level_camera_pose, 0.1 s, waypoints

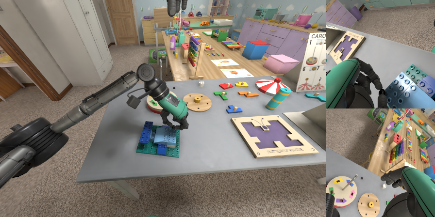R 21 12 330, 0 100 0, 8 0 100, 96, tips 15 -12 123, 21 106 124, 4 106 125, -13 107 122, -28 104 102. L 34 347 252, 0 100 0, -92 0 38, 4, tips 18 -33 107, 19 -58 108, 6 -45 63, -10 -43 56, -22 -42 51. Base. Head 5 28. Camera 406, -2 70 71, 100 2 0
R505503333500600500508500600096t500500500i500500500m500500500r500500500l500500500 L508587313500600500408500538004t500500500i500500500m500500500r500500500l500500500 B500500500 E500500

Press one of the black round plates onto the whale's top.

L509587313500600500408500538000t500494496i501508495m500501500
